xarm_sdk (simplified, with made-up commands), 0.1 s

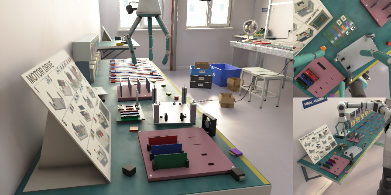R 536 -353 228, -1 1 -100, -98 -17 0, 100, tips 0 -56 200, 49 28 200, -49 29 200. Base. Camera 762 423 361, -25 -91 -32, -96 27 -1
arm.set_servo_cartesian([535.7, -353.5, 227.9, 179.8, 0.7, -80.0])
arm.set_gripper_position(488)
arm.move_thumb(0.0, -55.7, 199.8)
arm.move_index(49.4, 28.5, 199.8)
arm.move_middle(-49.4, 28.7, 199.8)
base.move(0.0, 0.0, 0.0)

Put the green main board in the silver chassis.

arm.set_servo_cartesian([566.1, -373.0, 182.4, 180.7, 0.2, -48.5])
arm.set_gripper_position(392)
arm.move_thumb(0.0, -43.7, 199.8)
arm.move_index(39.4, 22.5, 199.8)
arm.move_middle(-39.4, 22.7, 199.8)
